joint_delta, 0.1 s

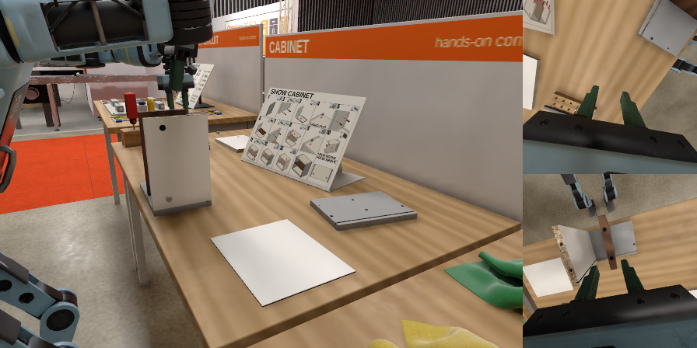R joints 122 4 -80 81 106 -103 -98, 444 45 1065, -17 0 -99, 2 100 0, 40. L joints 109 55 -81 100 88 -92 -32, 518 301 959, 3 -4 -100, -98 -21 -2, 40. Torso joints 424. Base. Camera 212 -846 1139, 45 83 -33, 88 -48 1

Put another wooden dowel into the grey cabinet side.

R497501498500499502499500 L477457469386472538371500 T502 B500500500
